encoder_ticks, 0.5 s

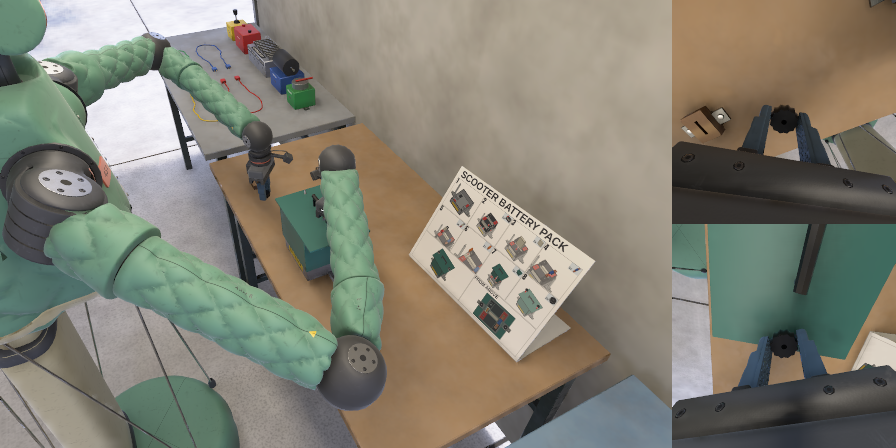R joints 59 45 -68 121 -109 99 -45, 636 -148 176, 0 0 -100, 90 43 0, 31. L joints 71 58 -98 126 -113 77 33, 565 234 62, 0 0 -100, -63 -78 0, 31. Torso joints 809. Base. Camera 223 -990 1018, 33 68 -66, 90 -44 -1
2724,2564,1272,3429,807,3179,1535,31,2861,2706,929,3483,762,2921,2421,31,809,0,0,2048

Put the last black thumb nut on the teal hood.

2724,2564,1271,3429,808,3180,1535,0,2926,2633,987,3486,857,3004,2470,0,810,0,0,2048
